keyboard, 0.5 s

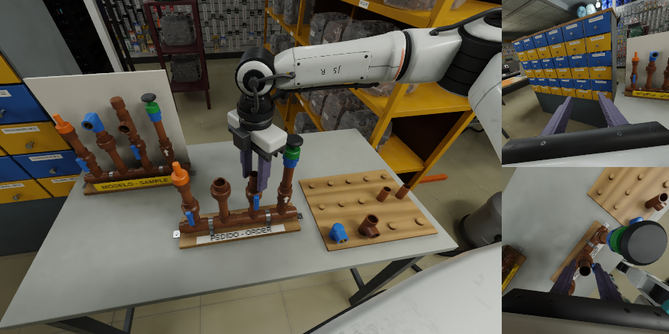R 9 396 354, 0 100 1, 63 1 -77, 46. L -584 363 38, -58 21 79, 81 0 59, 62. Base. Head -24 45. Camera 607, 0 71 71, 100 0 0

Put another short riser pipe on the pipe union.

R> r26 s1 q1
